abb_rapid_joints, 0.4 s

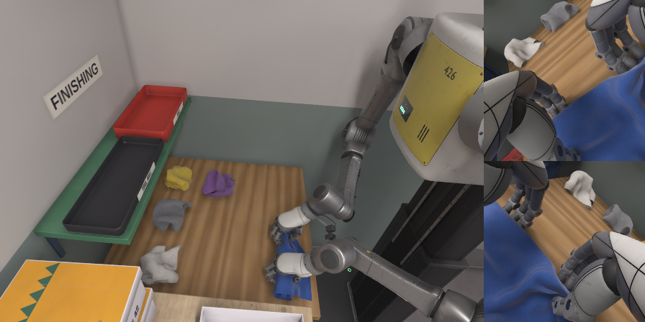R joints 2 16 -72 95 -30 -66 74, 350 12 27, 0 0 -100, 99 17 1, 19, tips 16 33 133, 24 70 135, 7 68 135, -12 64 131. L joints -17 21 -45 105 -23 -49 45, 356 142 27, 0 0 -100, -98 17 0, 51, tips 13 -17 134, 25 -84 136, 6 -83 135, -11 -81 131. Torso joints 937. Base. Camera 495 572 885, 3 -75 -66, -100 -8 4
T_ROB_R: MoveAbsJ [1.6,16.2,-72.3,95.3,-29.8,-65.8,73.6], vmax, fine, tool0;
T_ROB_R: g_MoveTo 19.3;
T_ROB_R: Set_thumb [15.8,33.3,133.4];
T_ROB_R: Set_index [24.1,69.9,134.8];
T_ROB_R: Set_middle [6.8,67.7,135.3];
T_ROB_R: Set_ring [-11.6,64.4,131.2];
T_ROB_L: MoveAbsJ [-16.9,20.9,-44.9,105.0,-22.6,-49.1,45.0], vmax, fine, tool0;
T_ROB_L: g_MoveTo 50.5;
T_ROB_L: Set_thumb [13.0,-16.6,134.1];
T_ROB_L: Set_index [24.9,-84.0,135.5];
T_ROB_L: Set_middle [6.5,-82.7,135.2];
T_ROB_L: Set_ring [-11.2,-81.3,131.1];
Set_torso [937.3];
Set_base [0.0,0.0,0.0];

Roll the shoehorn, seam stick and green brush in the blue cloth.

T_ROB_R: MoveAbsJ [1.6,16.4,-72.2,97.2,-29.2,-67.1,72.3], vmax, fine, tool0;
T_ROB_R: g_MoveTo 0.0;
T_ROB_R: Set_thumb [16.2,40.7,131.6];
T_ROB_R: Set_index [24.2,64.5,134.2];
T_ROB_R: Set_middle [6.8,64.0,134.1];
T_ROB_R: Set_ring [-11.6,64.3,131.2];
T_ROB_L: MoveAbsJ [-16.9,21.4,-45.1,107.0,-22.0,-50.5,44.3], vmax, fine, tool0;
T_ROB_L: g_MoveTo 35.4;
T_ROB_L: Set_thumb [13.9,-30.0,132.3];
T_ROB_L: Set_index [24.5,-76.0,134.5];
T_ROB_L: Set_middle [6.5,-79.2,135.0];
T_ROB_L: Set_ring [-11.2,-79.9,130.7];
